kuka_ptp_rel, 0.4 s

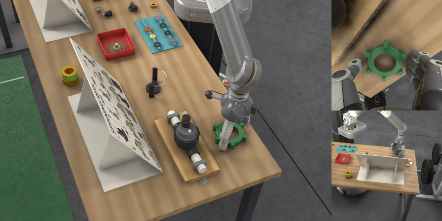R joints 8 43 32 96 -44 57 -143, 619 146 27, 0 0 -100, -96 29 0, 119, tips 0 -72 176, 30 71 178, 0 70 178, -30 70 178. Torso joints 720. Camera 1629 29 1272, -65 -7 -76, -14 99 3

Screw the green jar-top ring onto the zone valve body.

GRIP(90.7)
SET_thumb({thumb_x 0.0, thumb_y 14.2, thumb_z 0.9})
SET_index({index_x 0.0, index_y -18.2, index_z 0.0})
SET_middle({middle_x 0.0, middle_y -17.0, middle_z 0.0})
SET_ring({ring_x 0.0, ring_y -18.2, ring_z 0.0})
